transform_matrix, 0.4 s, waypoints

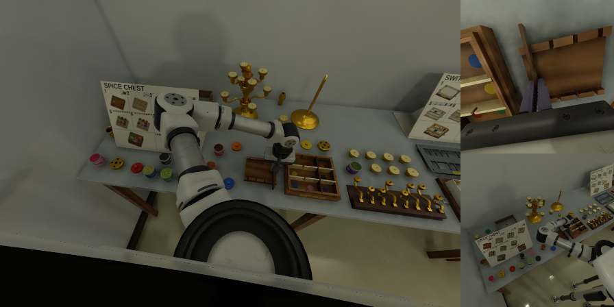R 625 -130 30, 0 0 -100, 0 100 0, 5. Base. Head 8 56. Camera 240 10 689, 55 8 -83, 14 -99 0
matrix: -1.000 -0.002 -0.004 0.625 -0.002 1.000 -0.003 -0.130 0.004 -0.003 -1.000 0.030; gripper: 0.005
base: 0.000 0.000 0.000
head: 0.140 0.984

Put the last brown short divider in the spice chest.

matrix: -1.000 -0.001 -0.003 0.625 -0.001 1.000 -0.003 -0.130 0.003 -0.003 -1.000 0.051; gripper: 0.000
